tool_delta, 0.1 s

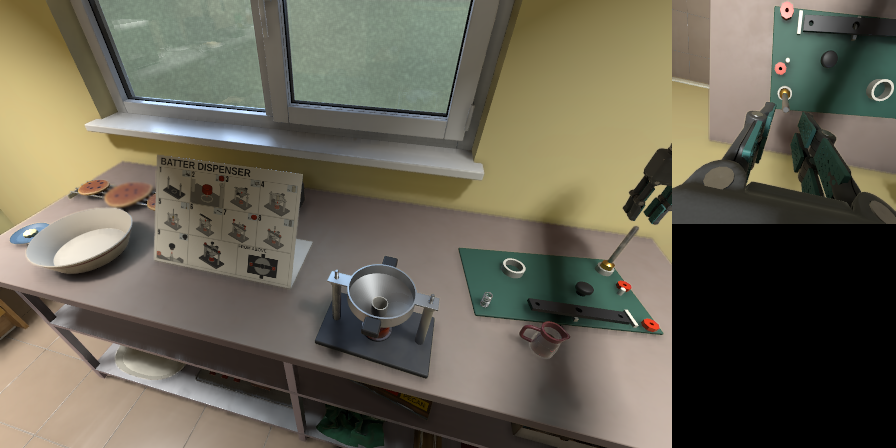R 742 458 617, 0 100 0, -95 0 33, 32. Base. Camera 663, 0 63 78, 100 0 0

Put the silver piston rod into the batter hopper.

R500500516 B500500500
